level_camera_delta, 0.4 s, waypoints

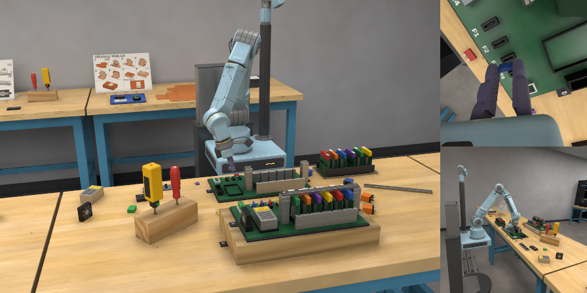R 38 622 1517, 30 95 -1, -2 0 -100, 18. Base. Camera 686, -1 33 94, 100 2 0

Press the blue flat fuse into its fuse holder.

R475502496500473506482
